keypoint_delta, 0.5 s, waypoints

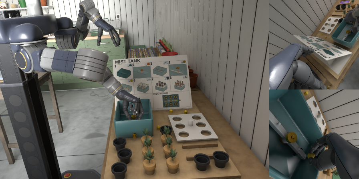R -36 473 837, 3 91 -42, 100 0 7, 8, tips 15 35 124, 24 58 125, 6 59 125, -10 43 56, -22 42 51. L -167 198 1230, 0 100 0, -92 0 40, 96, tips 15 12 123, 21 -106 124, 4 -106 125, -13 -107 122, -28 -104 102. Base. Camera 560, -2 37 93, 100 6 0

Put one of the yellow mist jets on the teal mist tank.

R499513501509500501492500500t500509497i499494498m500496498r500500500l500500500 L500500500 B500500500
